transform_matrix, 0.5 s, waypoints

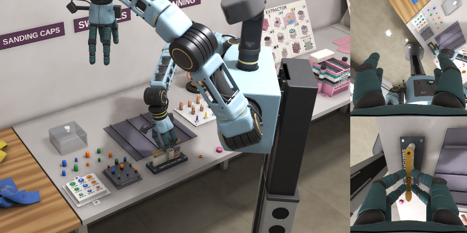R 306 -163 85, -20 1 -98, 64 -75 -14, 7, tips 19 -11 130, 19 12 130, -19 11 131, -19 -12 131. L 454 141 624, 0 0 -100, 0 -100 0, 112, tips 19 66 131, 19 -66 131, -19 -66 131, -19 66 131. Base. Camera 187 1280 1168, 5 -84 -55, -100 -8 3
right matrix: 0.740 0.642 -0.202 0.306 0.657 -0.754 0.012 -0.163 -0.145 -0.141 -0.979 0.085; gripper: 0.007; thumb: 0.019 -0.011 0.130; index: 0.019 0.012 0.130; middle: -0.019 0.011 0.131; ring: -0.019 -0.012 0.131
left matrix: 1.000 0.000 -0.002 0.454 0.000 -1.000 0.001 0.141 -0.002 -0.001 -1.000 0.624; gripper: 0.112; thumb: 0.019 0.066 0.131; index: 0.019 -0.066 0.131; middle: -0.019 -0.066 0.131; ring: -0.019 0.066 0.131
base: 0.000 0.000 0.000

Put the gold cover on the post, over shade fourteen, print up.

right matrix: 0.758 0.623 -0.196 0.307 0.637 -0.771 0.010 -0.162 -0.145 -0.132 -0.981 0.080; gripper: 0.000; thumb: 0.019 -0.002 0.126; index: 0.019 -0.002 0.124; middle: -0.019 -0.005 0.123; ring: -0.019 0.005 0.124
left matrix: 1.000 0.000 -0.001 0.454 0.000 -1.000 0.001 0.141 -0.001 -0.001 -1.000 0.624
